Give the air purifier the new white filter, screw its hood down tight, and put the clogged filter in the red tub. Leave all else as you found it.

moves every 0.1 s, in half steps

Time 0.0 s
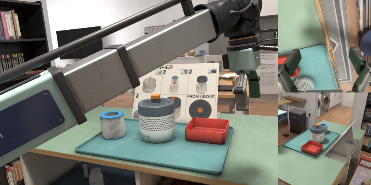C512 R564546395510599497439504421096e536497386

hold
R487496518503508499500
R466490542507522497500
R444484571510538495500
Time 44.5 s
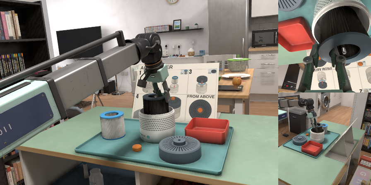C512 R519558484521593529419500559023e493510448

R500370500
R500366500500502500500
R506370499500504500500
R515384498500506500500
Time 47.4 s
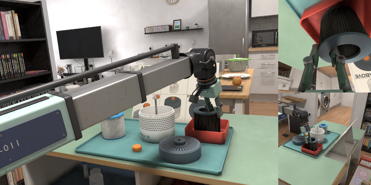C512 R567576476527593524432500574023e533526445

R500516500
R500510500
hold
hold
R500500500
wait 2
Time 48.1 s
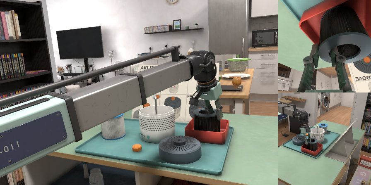C512 R567578476527593524432500574023e533528445

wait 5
R500500500500500500515
hold
hold
hold
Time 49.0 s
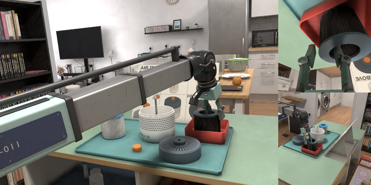C512 R567578476527593524432500574038e533528445

R500494500500500500504
R500468500
R496436502500498500500
R485406505500496500500
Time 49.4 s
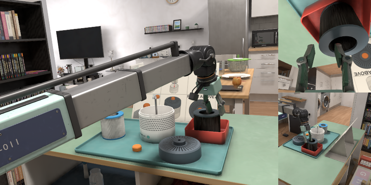C512 R566572476527593525432500573043e533524445

R470392507499492502500
R447394514499490502500
R424408519500488500500
R401430525500488500500
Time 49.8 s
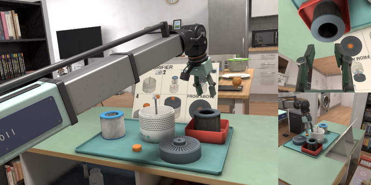C512 R557554478525593526428500569043e527508446

R388452528500486500500
R378470532500486500500
R375486533500484500500
R374496531499484502500
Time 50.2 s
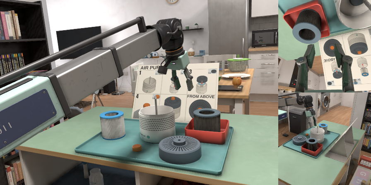C512 R536549483523593528422500563043e510503449

R371500532499482502500
R371504532499482502500
R373504533500482500500
R373506533500484500500
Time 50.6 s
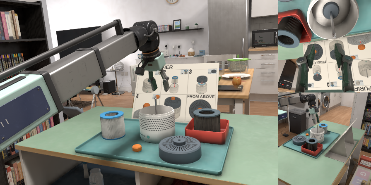C512 R514550489520594529416501555043e492503452

R373506533500484500500
R371506532501484503500
R372508530501484503500
R375518530499484502500
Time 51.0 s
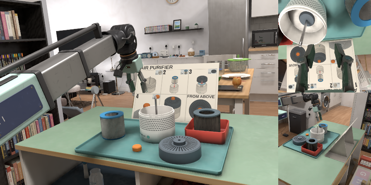C512 R493551494516594531412500547043e474504455

R380534529500486500500
R396558526500488500500
R418576521500490500500
R447580514499492502500
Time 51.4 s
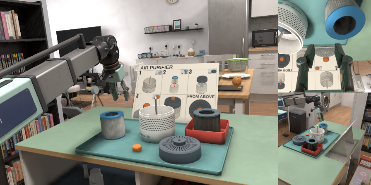C512 R476561499515594532409501540043e459512458

R470572507501494503500
R488546504502496501500
R494524501
hold
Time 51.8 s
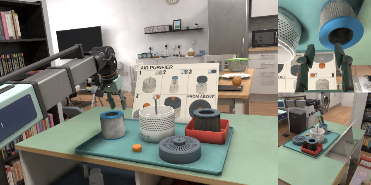C512 R473569499514594532408500538043e456520458

hold
hold
R502520497
R502538497
R502548497
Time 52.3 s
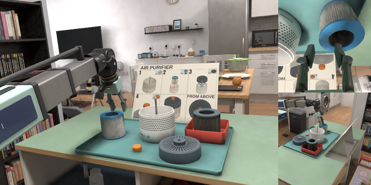C512 R473571499513594532408500538043e456522458

R501542498
R501532498
R500526500
R500518500
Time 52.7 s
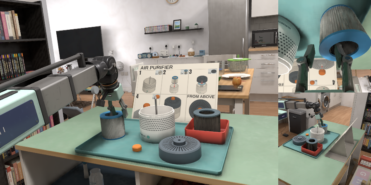C512 R473578499513594532408500538043e456528457

R500512500500500500460
R500508500500500500460
R500506500500500500460
R500504500500500500467
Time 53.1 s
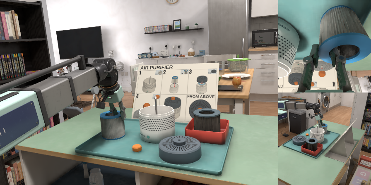C512 R473579499513594533408500538023e456529457

hold
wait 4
R500470500
R503436499499502502500
R506398499499506502500
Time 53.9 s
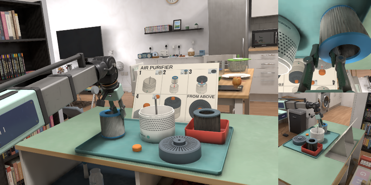C512 R473575499513594532408500538023e456526457

R512380496500508500500
R520372494500510500500
R530372490500512500500
R546378487500514500500
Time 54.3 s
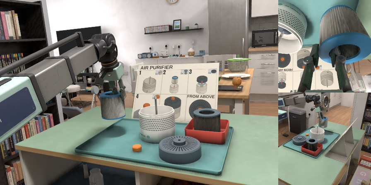C512 R476554498515594531410500544023e458508458

R559388481500514500500
R577404475500514500500
R592420470500514500500
R606440467500514500500
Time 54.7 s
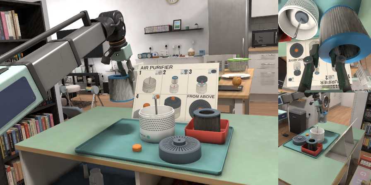C512 R488537494517594530414500551023e468493456

R615458464500514500500
R619478461500512500500
R619492461501512498500
R604502466
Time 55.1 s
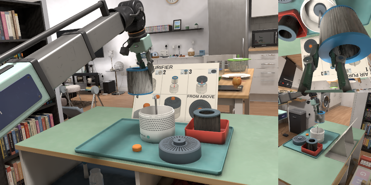C512 R508532488519594529418499557023e484488452

R584506472500506500500
R551506483498504499500
hold
R507500497
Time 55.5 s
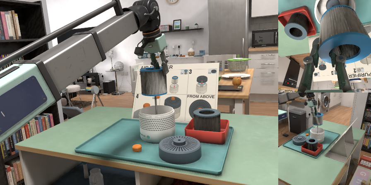C512 R519533484520594528420500559023e493488450

hold
R500500500
R500500500
R502516501
R502546504502500501500
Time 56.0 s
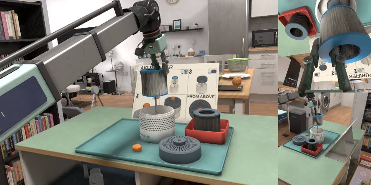C512 R519534484521594528420500560023e493489450

R502576504
R501598503
R500600500
R498592499
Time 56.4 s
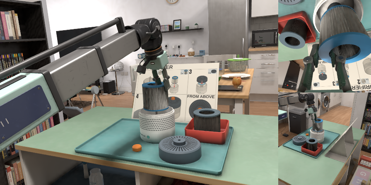C512 R520550485521594528420500560023e494502449

R500578500
R500566500
R500554500
R498542499
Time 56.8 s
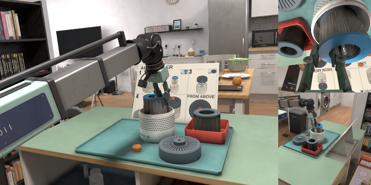C512 R520561485521594528420500560023e493513449

R498534499
R498528499
R500524500
R500518500
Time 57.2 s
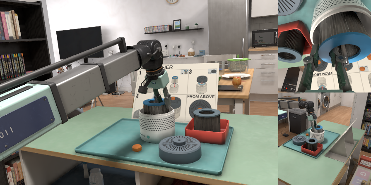C512 R519566485521594528420500560023e493517449

R500516500
R500514500
R500510500
hold
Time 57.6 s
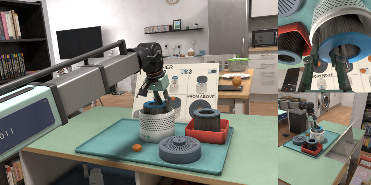C512 R519568485521594528420500560023e493519449

hold
R500504500500500500511
hold
hold
hold
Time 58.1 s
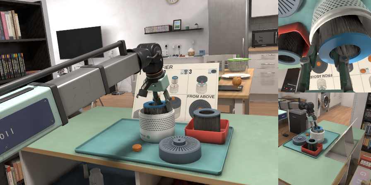C512 R519569485521594528420500560034e493520449

hold
hold
R500480500
R500448500
R501412498500500500524
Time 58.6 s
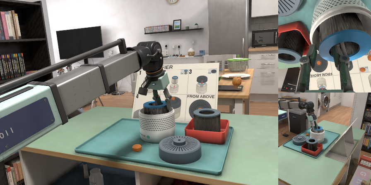C512 R519566485521594528420500560034e493517449

R503388492500502500500
R506400475500504500500
R511442448500506500500
R516498425500508500500
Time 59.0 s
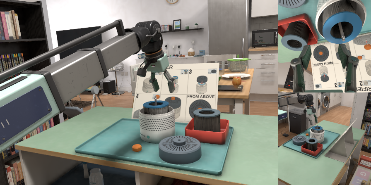C512 R520549481521594528421500561058e494503446

R521550411500510500500
R520582409500512500500
R520598409500514500500
R519602410500514500500
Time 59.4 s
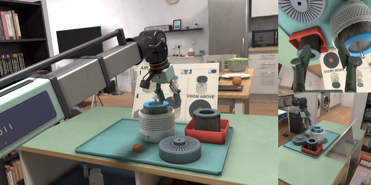C512 R524560466523594527425499566058e495513432

R518604412501512498500
R517594421501510498500
R515580431
R509556451498504499500
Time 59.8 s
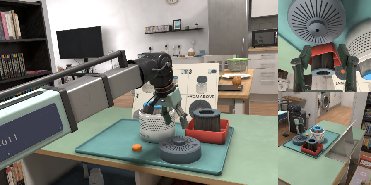C512 R527577452525593526429499570058e495528420

R505532473
hold
hold
hold
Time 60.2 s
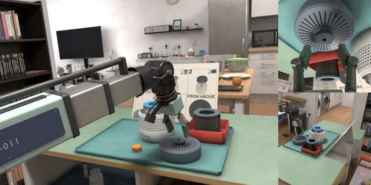C512 R527581449526593525430500571058e495531417

R500516500
R500532500
R500540500
R500534500
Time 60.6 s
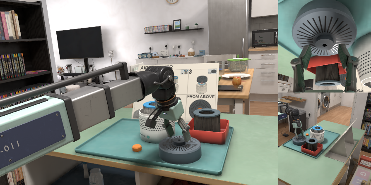C512 R528586449526593525430500571058e495534417

R498524499
R500516500500500500460
R500512500500500500460
R500506500500500500460
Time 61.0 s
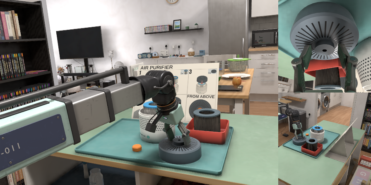C512 R527589449526593525430500571049e495537417

R500504500500500500460
R500502500500500500460
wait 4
R502468501
R501432503500498500500
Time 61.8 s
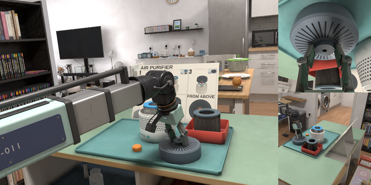C512 R527588449525593525430500571041e495537417

R498394503500496500500
R496376507500494500500
R494370513500492500500
R492368521500490500500
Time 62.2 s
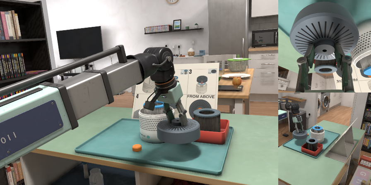C512 R527568450525593526428500569041e495520418

R489370533500488500500
R483374546500488500500
R477388563500488500500
R470404578500488500500
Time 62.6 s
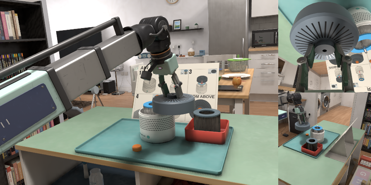C512 R524547457523593527423500564041e495502424

R464432595500488500500
R458458608502488501500
R455486616502490501500
R454506618502492501500
